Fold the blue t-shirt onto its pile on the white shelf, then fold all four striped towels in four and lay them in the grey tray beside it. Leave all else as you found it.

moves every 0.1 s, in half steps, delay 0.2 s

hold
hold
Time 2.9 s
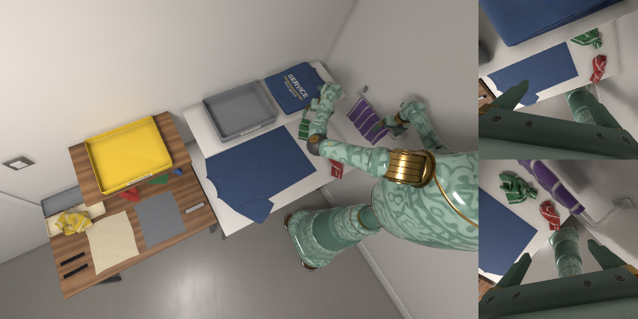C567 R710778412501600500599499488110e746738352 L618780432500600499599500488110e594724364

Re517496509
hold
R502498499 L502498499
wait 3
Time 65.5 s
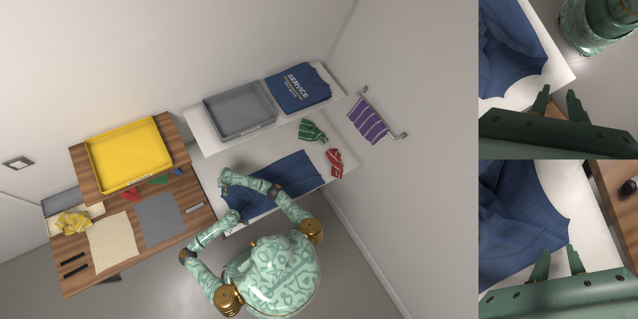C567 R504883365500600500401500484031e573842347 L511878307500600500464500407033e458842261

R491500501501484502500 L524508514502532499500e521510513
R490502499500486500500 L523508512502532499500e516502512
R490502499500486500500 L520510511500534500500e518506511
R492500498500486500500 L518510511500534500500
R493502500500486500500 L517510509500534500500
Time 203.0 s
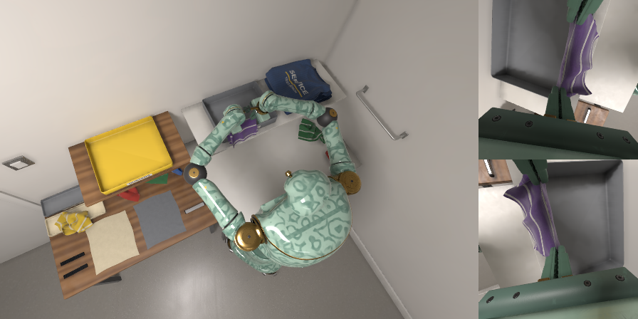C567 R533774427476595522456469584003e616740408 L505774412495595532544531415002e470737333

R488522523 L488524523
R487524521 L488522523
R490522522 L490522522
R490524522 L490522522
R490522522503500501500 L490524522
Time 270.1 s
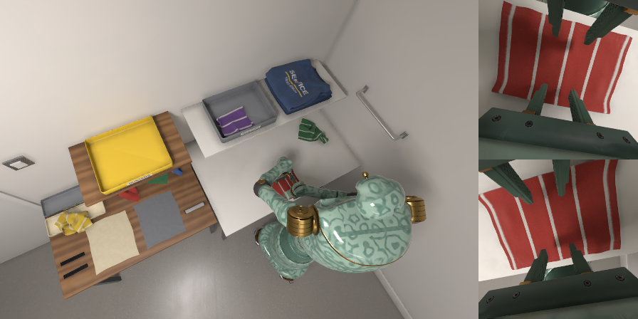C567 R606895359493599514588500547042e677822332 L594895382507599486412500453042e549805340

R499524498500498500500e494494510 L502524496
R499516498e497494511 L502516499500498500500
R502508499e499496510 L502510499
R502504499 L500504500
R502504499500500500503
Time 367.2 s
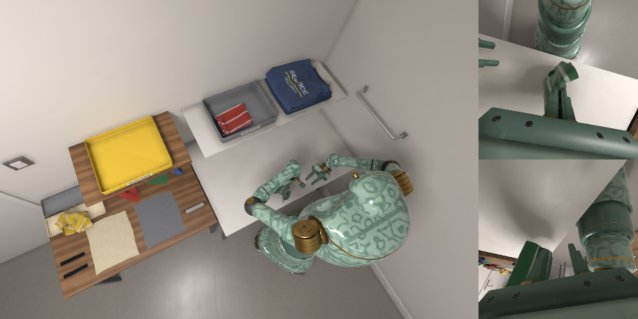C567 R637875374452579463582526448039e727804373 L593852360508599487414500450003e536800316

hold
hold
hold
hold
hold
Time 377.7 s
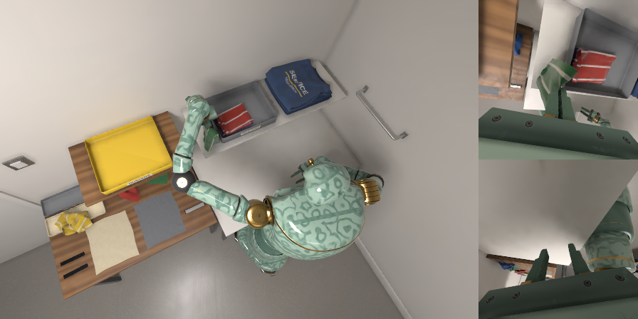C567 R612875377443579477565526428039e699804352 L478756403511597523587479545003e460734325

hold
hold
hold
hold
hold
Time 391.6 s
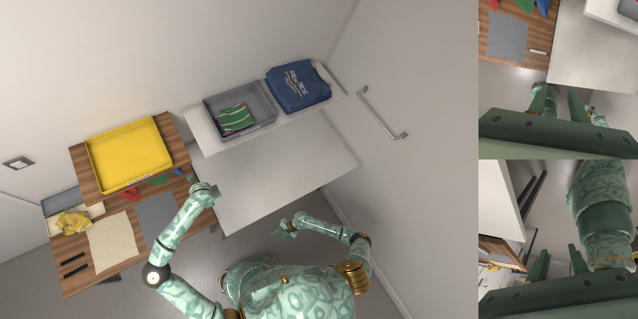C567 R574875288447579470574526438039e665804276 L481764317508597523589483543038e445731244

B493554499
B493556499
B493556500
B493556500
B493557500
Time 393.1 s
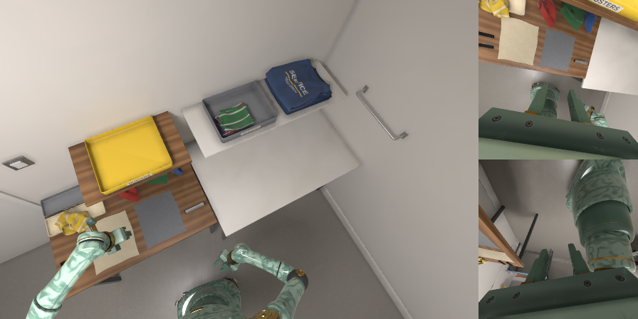C567 R493875247447579470574526437039e585804235 L401764276508597523589483543038e365731204

B494548500
B494546500
B494544500
B495542500
B495540500
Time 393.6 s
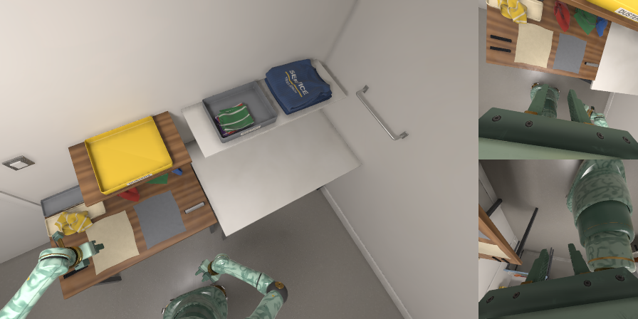C567 R470875235447579470574526437039e561804223 L377764264508597523589483543038e341731191

B495538500
B496535500
B496532500
B496529499
B496526499
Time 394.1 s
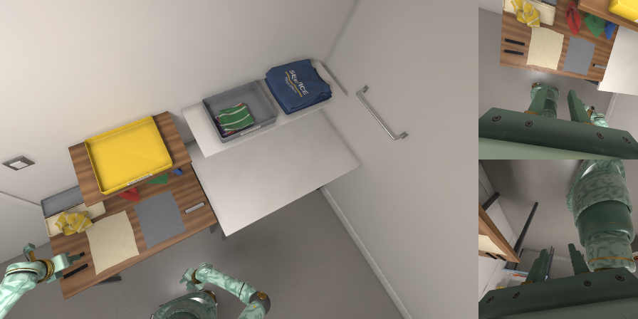C567 R451875226447579470574526437039e542804213 L358764255508597523589483543038e321731182

B497523500
B498520501
B498517500
B498514500
B498511500
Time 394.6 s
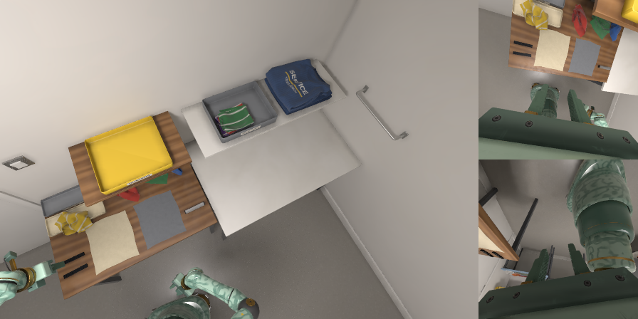C567 R439875220447579470574526437039e529804207 L347764249508597523589483543038e309731176

B499508500
B500505500
hold
hold
hold
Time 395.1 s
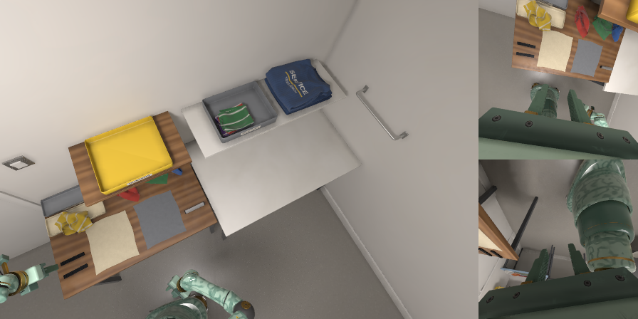C567 R435875218447579470574526437039e524804204 L343764247508597523589483543038e304731173

hold
hold
hold
hold
hold
R497494502511490507500 L496518493501500502500
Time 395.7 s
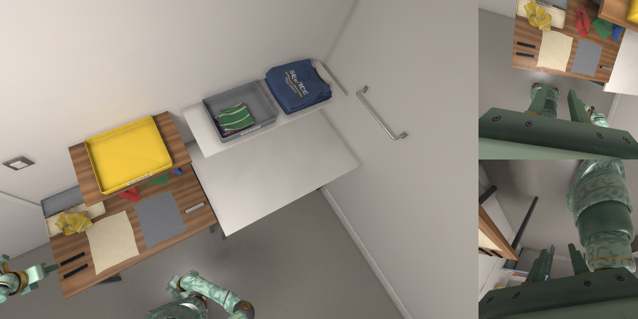C567 R435875218447579470574526437039e524804204 L343764247508597523589483543038e304731173

R491488505523482512500 L493538488505500504500
R489486504529478513500 L491546484505502504500
R489486504528476516500 L491544484503502505500
R490486506528478516500 L491546484503502505500
R491486505527478514500 L492546486505500504500
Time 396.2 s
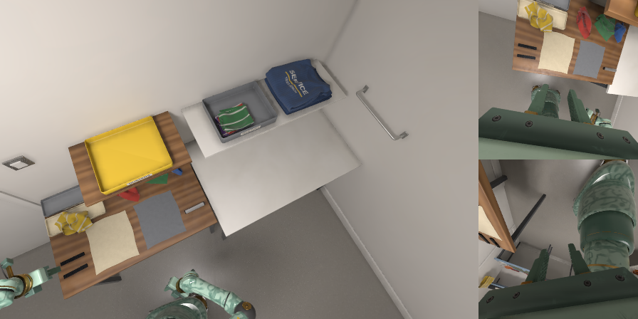C567 R434873219444579476578541453039e525804203 L341772245505597525590484541038e301735171

R490486503527478514500 L494544485505500504500
R489486504527478514500 L493544483503502505500
R490486506527478514500 L493546483503502505500
R491486505528478516500 L494546482505502504500
R490486503528478516500 L494546482505500504500
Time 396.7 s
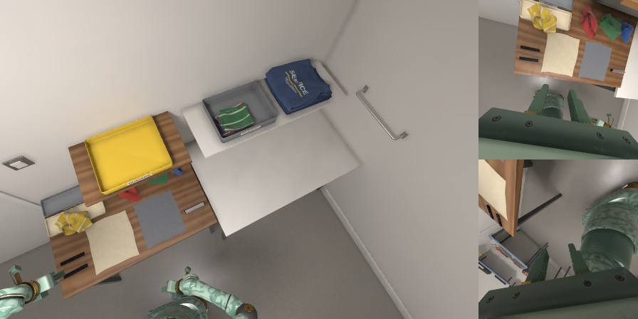C567 R431869221437576483578560483039e527804202 L339784241501596529591487540038e298741166

R490486503527478514500 L494546482503500505500
R489486504527478514500 L495548484503502505500
R489484504527478514500 L495548484505502504500
R489484504527478514500 L497548483505500504500
R489486502527476514500 L496546481503500505500
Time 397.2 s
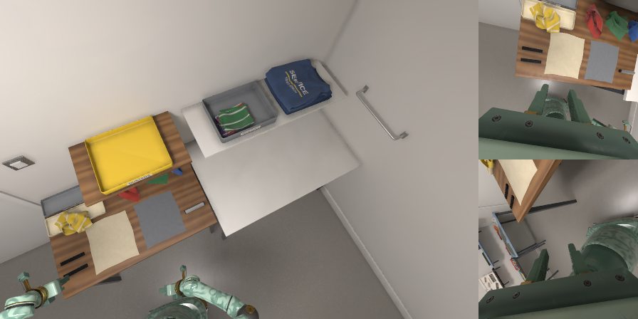C567 R428865222430570488569571516039e528803200 L338797237497595533592490538038e295748162

R489486502528476516500 L497548483506502506500
R490484503528478516503 L497548483507502505500
R490484503527478514500 L499548482507500505500
R490484503527478514500 L499548482507500505500
R490486503527478514500 L498548480507502505500
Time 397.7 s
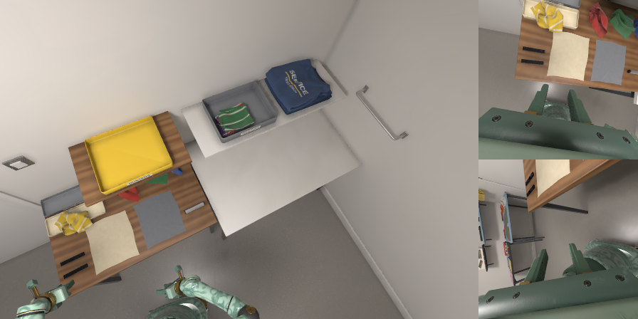C567 R425861223423563489551571548042e529803200 L337811232493592538593492537038e293756157

R489486502528478516500 L500550479506502503500
R489484502528478516500 L500550479505500504500
R489484502527476514500 L500548479506500506500
R491484501527476514500 L502550480507500505500
R492484502528478516500 L502550480507502505500
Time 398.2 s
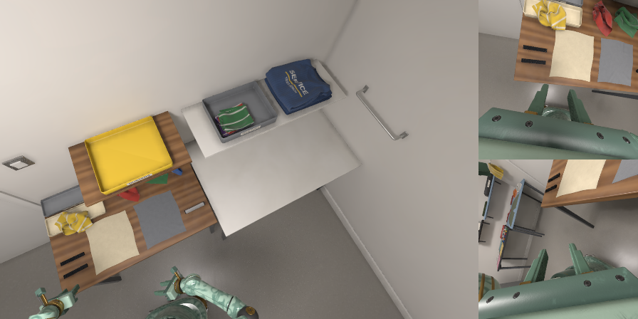C567 R422857224417555487529561574042e529804199 L336824227489590543593494536038e292763152

R489484502528478516500 L500550479507502505500
R489486502527478514500 L500552477507500505500
R491486501527478514500 L501550478507500505500
R491484501528476516500 L504550479507502505500
R491484501530476515500 L503552477507500505500
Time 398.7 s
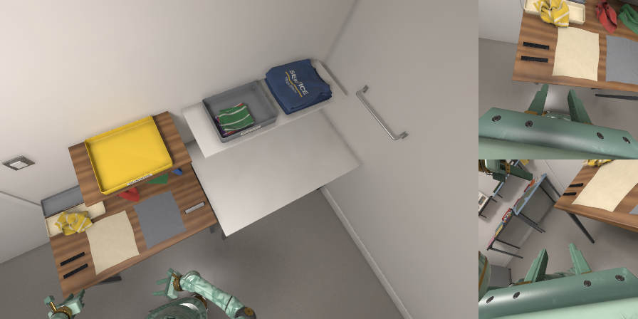C567 R420854224414547482504542590042e526806198 L337838222485586549594496535038e293771148

R491486501529478513500 L503550477507500505500
R491486501527478514500 L503552477507502505500e507524492
R491486501525478515503 L505552476507502505500
R492486502527478514500 L505552476507500505500
R494486501526480513500 L506548478506500506500
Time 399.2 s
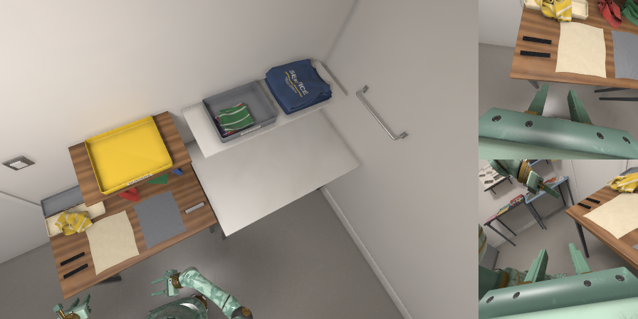C567 R417850224412540474479516596042e523809198 L337853216482581555594499533038e294778144

R496490500515488510500 L504530486
R497496499505496504500
hold
hold
hold
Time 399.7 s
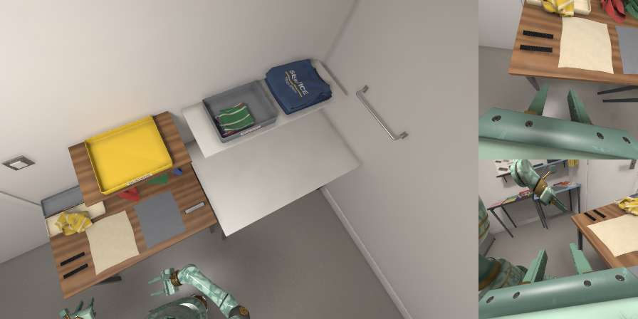C567 R416847225412537469467500594045e520811199 L338861212479579558594500533038e297784143

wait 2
B503501499
B506502498
B509503497
B512503496
R500500500 B515504494
B518505493
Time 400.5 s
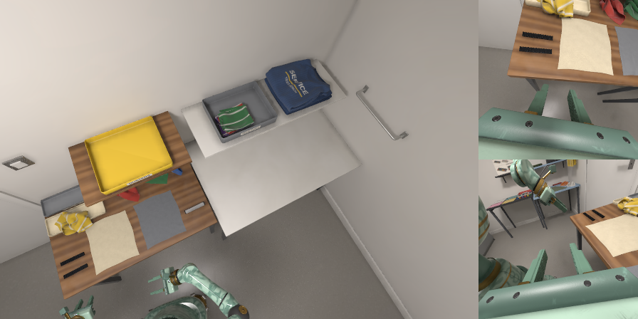C567 R415847226412537470467500595045e519811200 L337861214480579558595500533038e295784145

L500500500 B520506493
B522507492
B524507491
B527507490
B529508490
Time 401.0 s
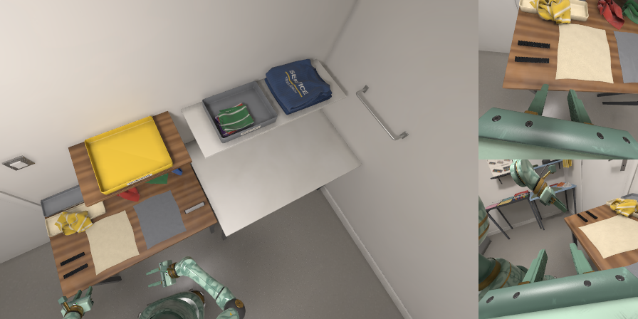C567 R411847235411537472470500595045e514811206 L333861225481579558595500530038e289784157

B530509489
B532509488
B532509488
B534510488
B534510488
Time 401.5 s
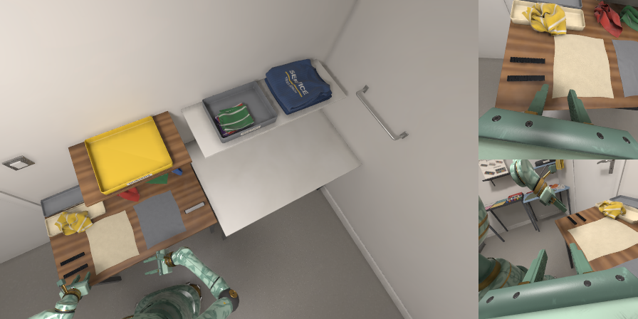C567 R405847249410537476474500597045e508811216 L327861242484579559596500526038e281784176

B535510487
B535510487
B535510487
B535510488
B533509488
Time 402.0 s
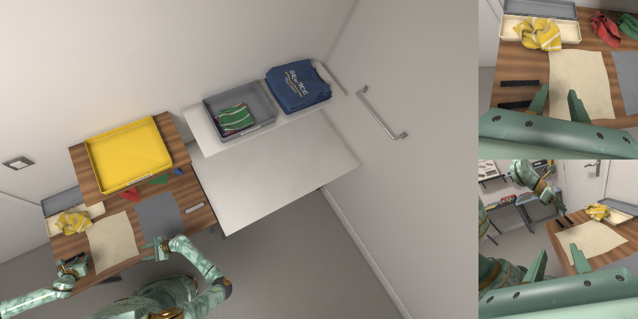C567 R400847266409537480478500598045e500811228 L321861263486579560598500522038e272784199

B533509488
B531509489
B530509489
B527508490
B525507491
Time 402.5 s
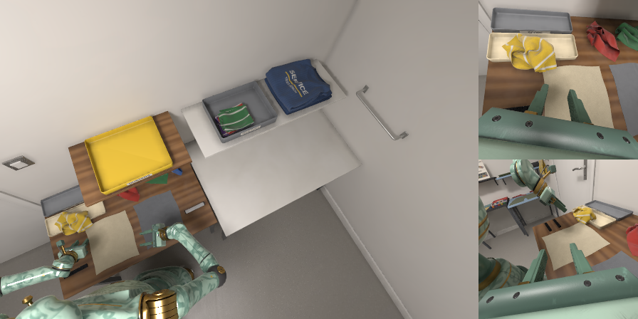C567 R395847282409537484483500599045e493811240 L316861283489579560598500517038e264784221

B524507491
B522506492
B519505493
B516504494
L501498497502500499500 B513504495
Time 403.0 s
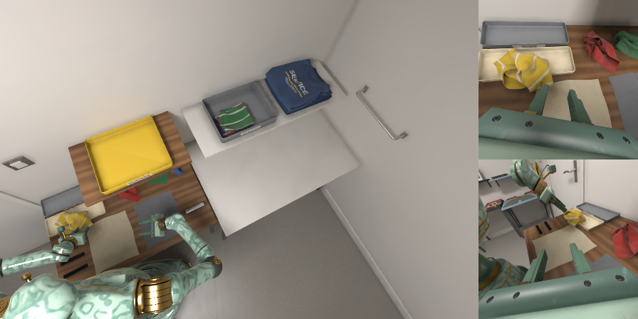C567 R392847295408537487486500599045e489811249 L313861298491579561599500514038e259784238

B510503496
B507502497
B505502499
hold
hold
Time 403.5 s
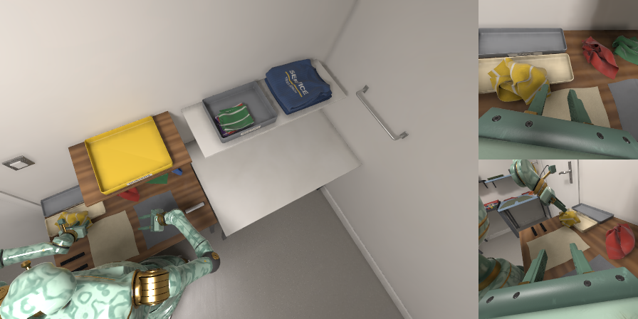C567 R390847301408537489488500599045e487811254 L312861306493579561599500512038e256784246

hold
hold
hold
hold
hold
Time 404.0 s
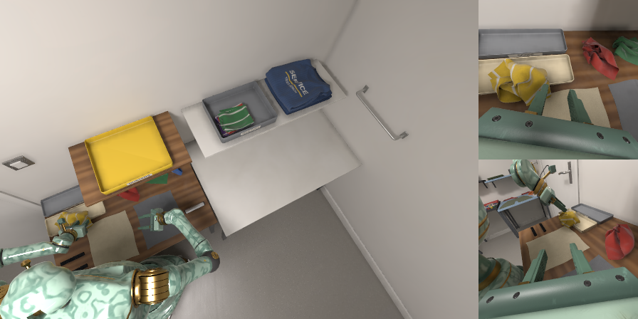C567 R390847302408537489488500599045e486811254 L311861306493579561599500512038e256784247

R500498500e504504502 L500498500e497504499
Re506508503 Le495508499
R500498500e509512504 L500498500e493512500
Re512516505 Le491514501
Re516520507 Le491518501
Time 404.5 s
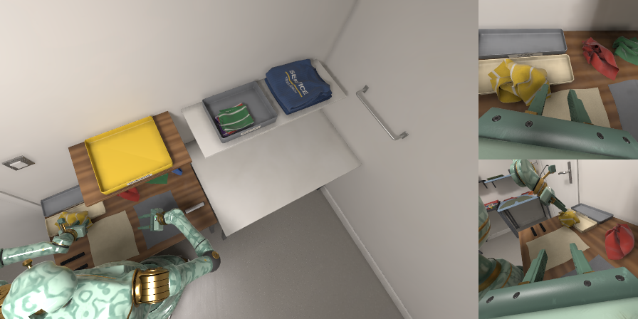C567 R390847302408537489488500599045e487812255 L311861306493579561599500512038e255785247

Re517522509 L500496500e490520499
Re515524510 Le490522499
Re515524510 Le489524502
Re516524512 Le489526502
R501498497e516524512 L502500499e489528502
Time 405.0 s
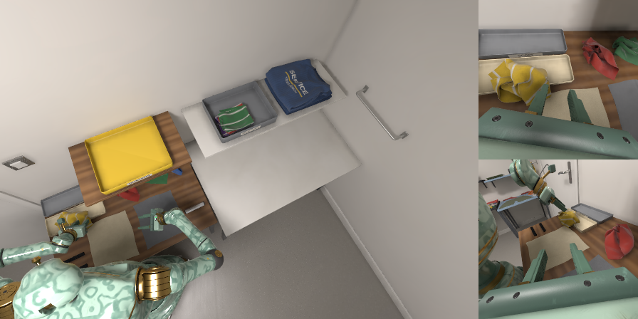C567 R390847302408537489488500599045e491817257 L311861306493579561599500512038e253790247

Re514524513 Le490526503
Re514526513 Le490526503
Re513526514 Le490526503
R500500500e512520512 L500500500e492522502
Re509518511 Le495518503
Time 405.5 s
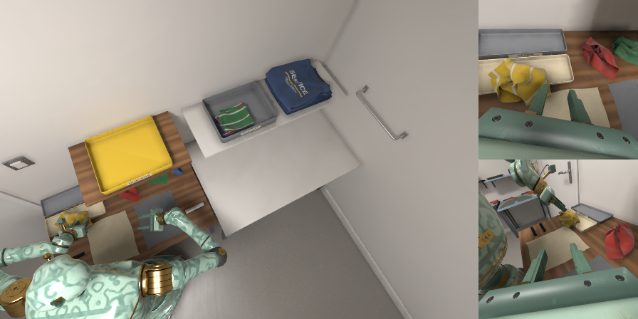C567 R390847302408537489488500599045e495824260 L312861306493579561599500512038e250797247

Re507514508 Le495516503
Re504512507 L500502500e497514502
Le498508501
L500502500
hold
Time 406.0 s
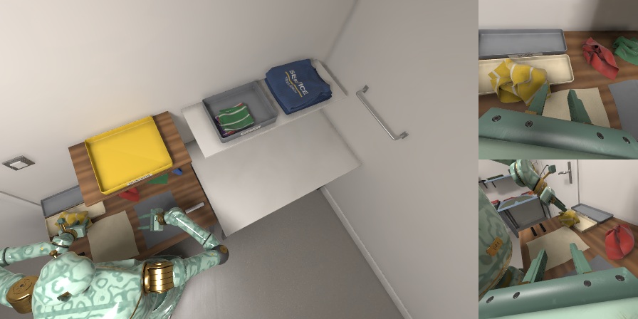C567 R390847302408537489488500599045e497828263 L311861306493579561599500512038e249802248

R502502499
hold
hold
L483502498495508496500
L465502500489514490500
L457500497488516488500
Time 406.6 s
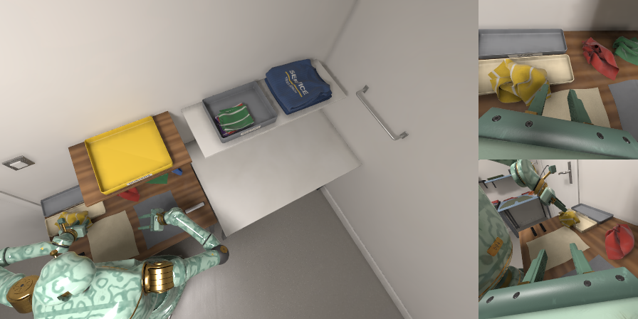C567 R390847302408537489488500599045e497828263 L311861306493579561599500512038e249803248

L458500499490516487500
L462500499490516487500
L462500499490516487500
L462500499488516488500
L462500499488516488500
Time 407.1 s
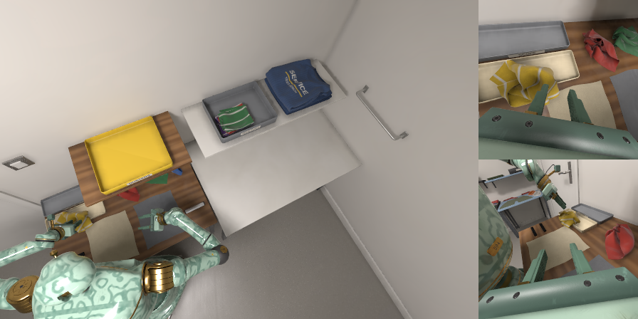C567 R390847302408537489488500599045e497828263 L301862306509584553600490499038e243791233

L465500500490516487500
L467498499490516487497
L467500499488516488500
L468500498489516490500
L470500497490516487500
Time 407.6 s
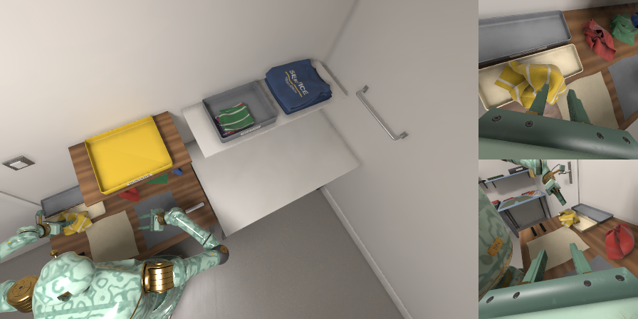C567 R390847302408537489488500599045e497828263 L291862306526587542596478486035e242785225

L470498497490516487500
L473498497488516488500
L475500496488516488500
L476500495490516487500
L476498495490516487497
